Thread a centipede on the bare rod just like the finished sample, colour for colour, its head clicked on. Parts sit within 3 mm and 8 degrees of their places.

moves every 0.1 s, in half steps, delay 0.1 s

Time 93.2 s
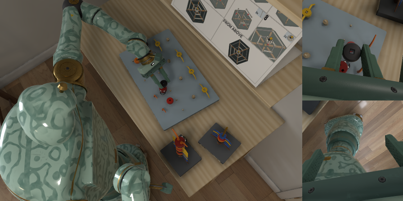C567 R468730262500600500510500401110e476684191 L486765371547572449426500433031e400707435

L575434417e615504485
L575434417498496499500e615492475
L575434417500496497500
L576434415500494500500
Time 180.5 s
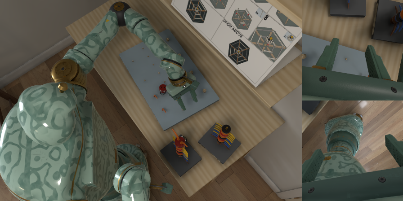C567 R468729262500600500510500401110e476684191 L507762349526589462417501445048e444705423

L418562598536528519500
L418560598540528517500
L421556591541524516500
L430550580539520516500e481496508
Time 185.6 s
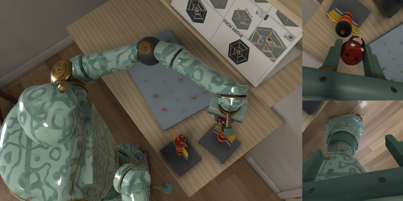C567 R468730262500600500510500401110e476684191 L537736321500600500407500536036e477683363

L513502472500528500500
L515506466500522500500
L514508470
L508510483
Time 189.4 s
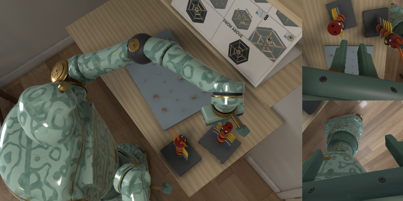C567 R468730262500600500510500401110e476684191 L529714312502600497407500463020e473671358

L454494525500402503500
L452504533500402503500
L450514539500402503500
L445530546501404506500
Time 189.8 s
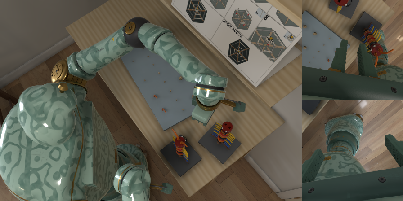C567 R468730262500600500510500401110e476684191 L519713317503600498455500411020e470668370

L443542551501404506500
L446554554501402506500e489544581
L446564554498402506500e487552580
L446574554499402504500e485556573
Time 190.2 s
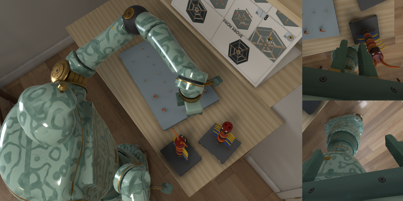C567 R468729262500600500510500401110e476684191 L508723328502600499525499403020e467673387

L447582552499402504500
L448590551499402504500
L448594551499402504500
L448598548500402503500
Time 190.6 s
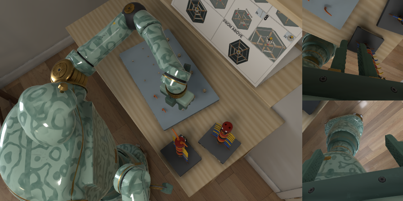C567 R468729262500600500510500401110e476684191 L497740339501600499583498444020e463687402

L449602547500402503500
L452608543500404503500
L453610542500406503500
L459604538502418501500
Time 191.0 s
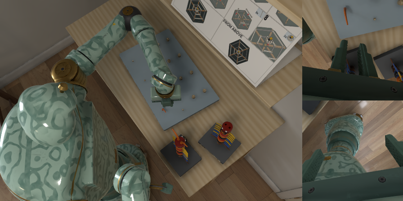C567 R468729262500600500510500401110e476684191 L486763349501600499599499512020e456703414

L466594532500436500500
L479570519500464500500
L490544510
L496520502
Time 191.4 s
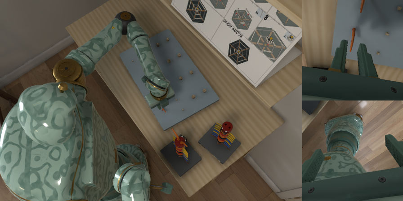C567 R468729262500600500510500401110e476684191 L480781354501600500587499549020e448716419

hold
hold
hold
L499510504
L500524510
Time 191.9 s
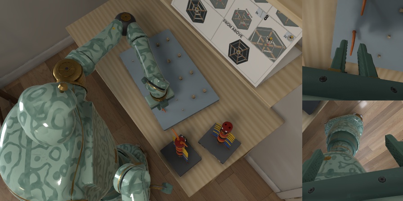C567 R468729262500600500510500401110e476684191 L480783355501600500588499548020e448717419

L498540512500500503500
L498548509
L499540504
L499528502
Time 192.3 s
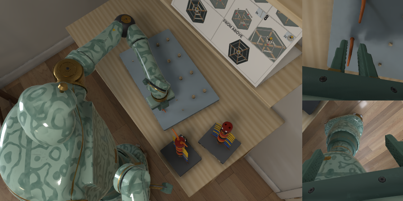C567 R468729262500600500510500401110e476684191 L479790356499600500588501548020e446721419

hold
hold
hold
L500500500500500500480
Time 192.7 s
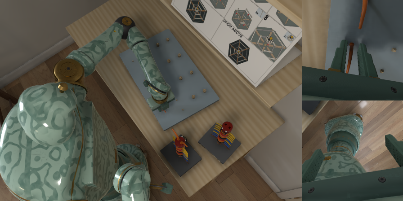C567 R468729262500600500510500401110e476684191 L479794357500600500588500548020e446722419

hold
hold
hold
hold
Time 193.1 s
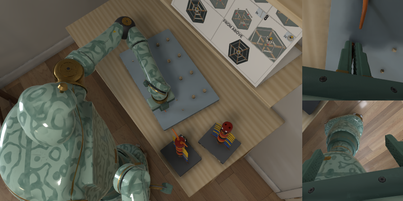C567 R468729262500600500510500401110e476684191 L479794357499600500588501548005e446722419

hold
L500486500
L501468498
L507448495
L514434489e518464494
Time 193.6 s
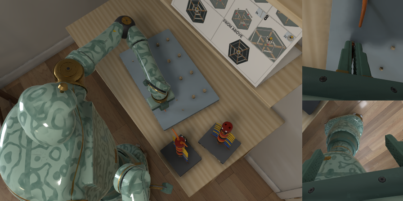C567 R468730262500600500510500401110e476684191 L480791357500600500588500548005e446721419

L537430473500498500500e540462476
L558432457502496501500
L574430444503492503500
L580424439502490501500
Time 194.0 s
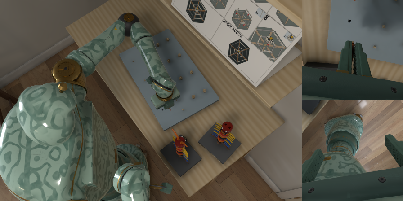C567 R468730262500600500510500401110e476684191 L487777351499600500587500550005e454714415

L582420437500490500500
L580416439500488497500
L576414441500488497500
L576412441498488499500
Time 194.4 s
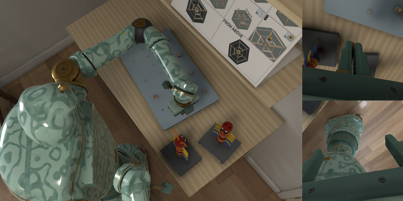C567 R468729262500600500510500401110e476684191 L505760338499600501582500557005e468705400

L576412441497488497500
L578414442497488495500
L582416443497488495500
L584420444497488495500
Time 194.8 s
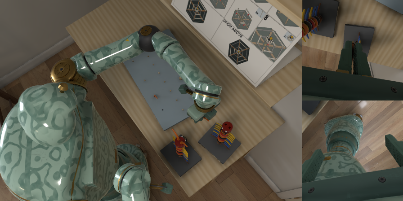C567 R468730262500600500510500401110e476684191 L521742326499600500577501564005e476694382

L579432451495488493500
L571444457496490492500
L554470469499494494500
L532498482
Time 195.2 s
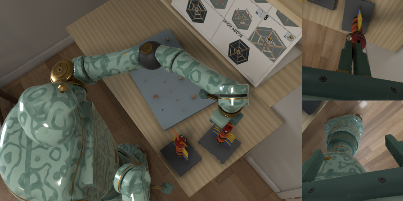C567 R468730262500600500510500401110e476684191 L538727315502600497571501570005e478685358

L518512494
hold
hold
hold
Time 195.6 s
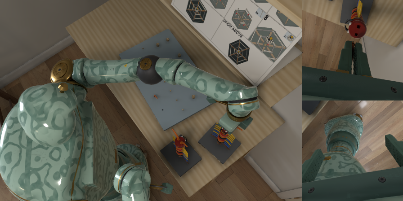C567 R468730262500600500510500401110e476684191 L543727312503600497571500571005e478685348

hold
hold
hold
hold
L497504507497498497500
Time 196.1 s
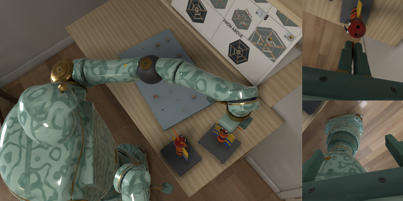C567 R468730262500600500510500401110e476684191 L543727312504600497571499571005e478685348

L494510513495498496500
L495514516
L497514510
L497512503
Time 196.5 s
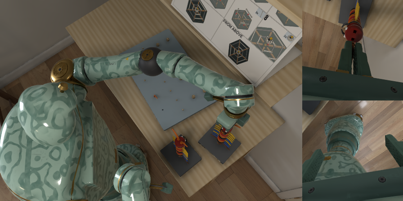C567 R468729263500600500510500401110e476684191 L542729315505600495570500571005e479687356

L500512500
L499512502
L499512502
L499508502
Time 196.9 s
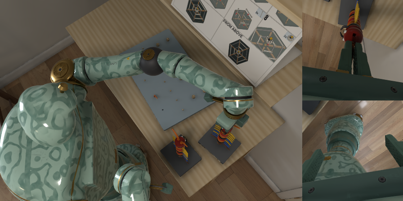C567 R468730262500600500510500401110e476684191 L542732315505600495570500571005e479688357

L498506499
hold
hold
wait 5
L499500502500500500515
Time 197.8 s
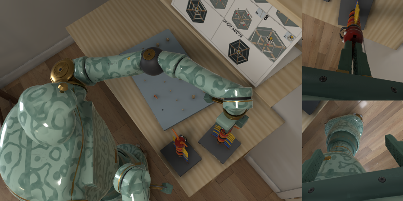C567 R468730262500600500510500401110e476684191 L542733315505600495570500571005e479689358

hold
hold
hold
L498490499
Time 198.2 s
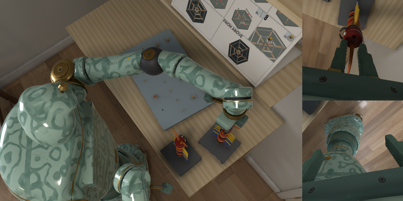C567 R468730262500600500510500401110e476684191 L542733315505600495570500571020e479689358

L498478499
L492460504
L480442509
L458462520501504498500
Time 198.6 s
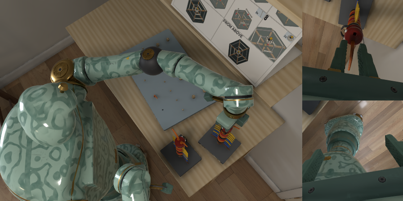C567 R468730262500600500510500401110e476684191 L541729315505600495570500571020e479687357

L435518535502510501500
L423564551502514501500
L418578560502516504500
L417576564502516504500
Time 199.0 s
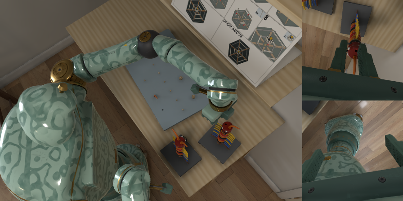C567 R468730262500600500510500401110e476684191 L530731322506600496574498567020e477688375

L415572567502514504500
L415570570500512503500
L417568574500510503500
L418568575503508503500
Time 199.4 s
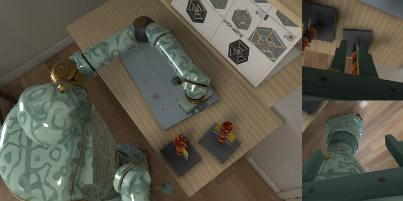C567 R468730262500600500510500401110e476684191 L512746336504600496581499559020e469698398

L418566575503508503500
L418566575502508504500
L415566576502506504500
L415566576503506503500
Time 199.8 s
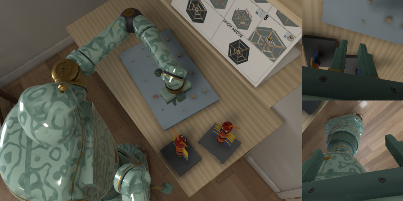C567 R468730262500600500510500401110e476684191 L495760352503600497584499554020e455706415

L417564574503508503500
L421560569503506503500
L427556562503504503500
L444550547503502503500
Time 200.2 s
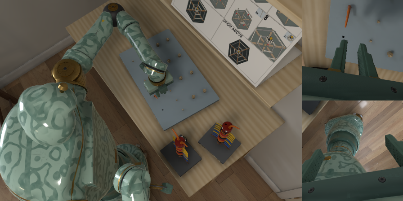C567 R468730262500600500510500401110e476684191 L478774367502600499587499550020e435711427

L469540526
L487528510
L497512503
hold
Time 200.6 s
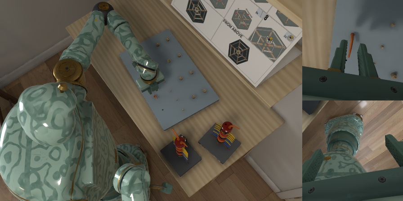C567 R468729262500600500510500401110e476684191 L469782374501600500587500549020e426713431

hold
hold
L500512500
L500526500500502500500
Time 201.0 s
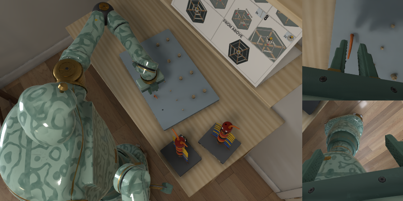C567 R468729262500600500510500401110e476684191 L470783374501600500587499549020e426713431

L498540499
L500546500
L500540500
L500526500500500500500
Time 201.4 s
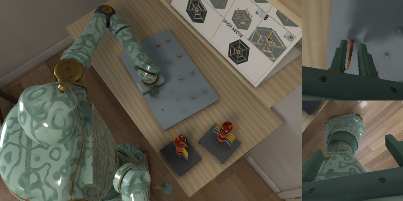C567 R468730262500600500510500401110e476684191 L469792374500600500588500548020e427716430

L498512499
hold
hold
L500498500500500500480
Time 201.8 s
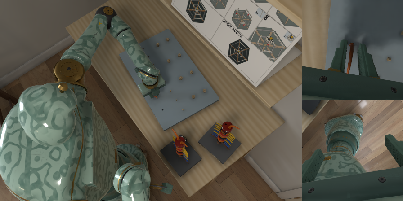C567 R468729262500600500510500401110e476684191 L469794374500600500588500548020e427718430

hold
L500500500
hold
hold
hold
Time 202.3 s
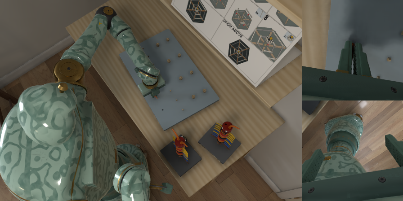C567 R468729262500600500510500401110e476684191 L469794374500600500588500548005e428718430

L500486500
L501470498
L508452493e507478501
L518444484500502500500
